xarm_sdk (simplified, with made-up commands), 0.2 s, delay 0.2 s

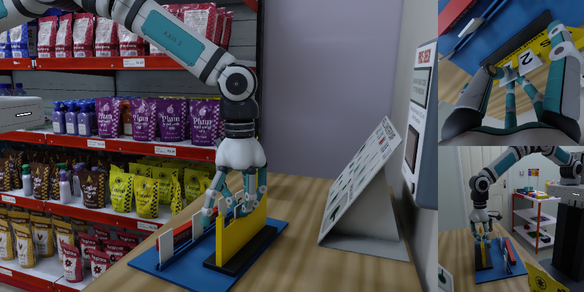R 756 29 106, 4 -2 -100, 94 -33 4, 9, tips 0 -12 146, 90 -29 145, 8 10 147, -8 9 147, -90 -29 144. Base. Camera 844 -617 380, -20 96 -22, 98 21 0
arm.set_servo_cartesian([755.8, 28.9, 105.8, 177.4, 0.2, 70.7])
arm.set_gripper_position(47)
arm.move_thumb(0.0, -11.9, 146.0)
arm.move_index(89.8, -29.3, 144.6)
arm.move_middle(8.2, 9.6, 147.3)
arm.move_ring(-8.2, 9.5, 147.5)
arm.move_little(-89.7, -29.0, 144.5)
base.move(0.0, 0.0, 0.0)

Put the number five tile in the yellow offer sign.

arm.set_servo_cartesian([756.0, 29.2, 112.2, 177.5, 0.2, 70.9])
arm.set_gripper_position(122)
arm.move_thumb(0.0, -18.2, 146.8)
arm.move_index(111.4, -36.0, 130.7)
arm.move_middle(11.7, 15.3, 146.3)
arm.move_ring(-11.8, 15.3, 146.4)
arm.move_little(-110.9, -36.0, 130.6)
